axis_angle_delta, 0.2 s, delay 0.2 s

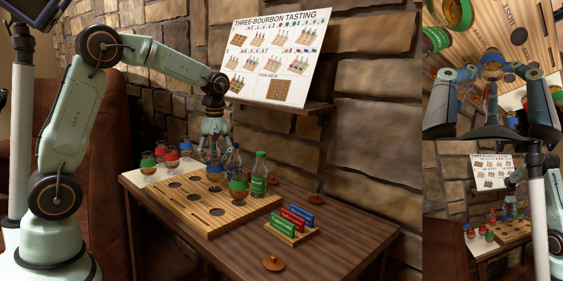R 437 -61 141, 0 0 -100, -42 91 0, 42, tips 0 -29 146, 25 14 146, -25 15 146. Base. Camera -148 -772 486, 60 75 -29, 78 -63 -1

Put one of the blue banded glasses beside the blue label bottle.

position: 0.1 0.1 -0.2; rotation: -0.79 0.61 0.00 0.5; gripper: 2.7; thumb: 0.0 0.9 -0.3; index: -1.3 -0.7 -0.5; middle: 1.1 -0.6 -0.5
